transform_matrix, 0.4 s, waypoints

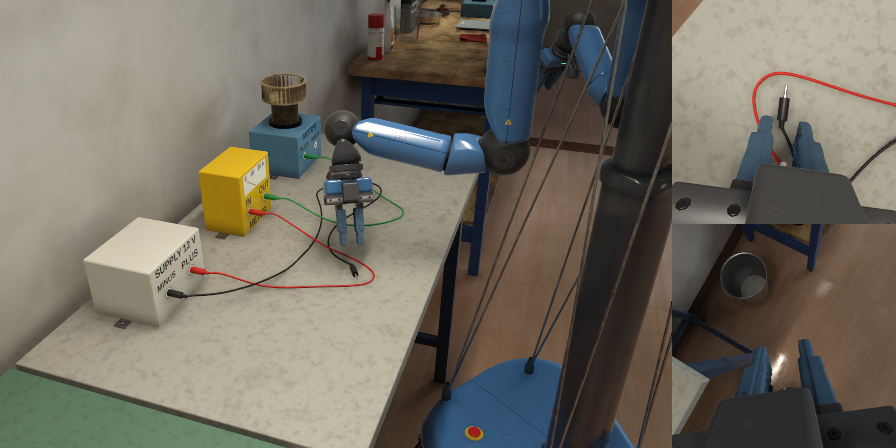R 419 -390 174, 48 -15 -87, -30 -95 0, 28. L 212 459 66, -40 21 -89, 46 89 0, 23. Base. Camera -670 1138 733, 70 -51 -49, -59 -81 -1
right matrix: 0.826 -0.300 0.478 0.419 -0.261 -0.954 -0.147 -0.390 0.500 -0.003 -0.866 0.174; gripper: 0.028
left matrix: -0.789 0.464 -0.404 0.212 0.414 0.886 0.209 0.459 0.455 -0.002 -0.891 0.066; gripper: 0.023
base: 0.000 0.000 0.000

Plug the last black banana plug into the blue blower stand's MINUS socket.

right matrix: 0.826 -0.302 0.476 0.419 -0.261 -0.953 -0.152 -0.390 0.500 0.001 -0.866 0.174
left matrix: -0.808 0.420 -0.413 0.196 0.375 0.908 0.189 0.467 0.455 -0.002 -0.891 0.020; gripper: 0.019
